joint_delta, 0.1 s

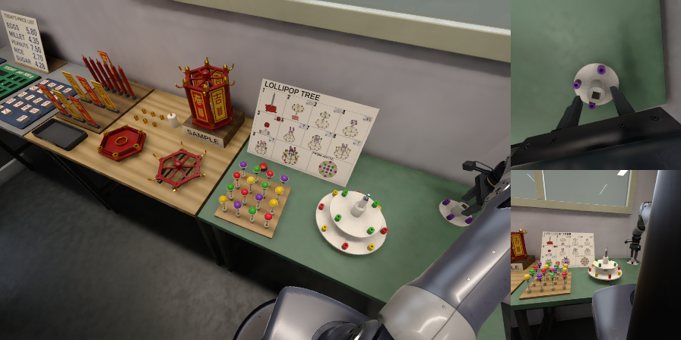R joints 26 77 28 0 75 -113, 655 -293 62, -1 0 -100, 100 -5 -1, 54. Torso joints 539. Base. Camera 10 184 757, 55 26 -80, 42 -91 0

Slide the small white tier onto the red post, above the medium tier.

R499516495500488501500 B500500500
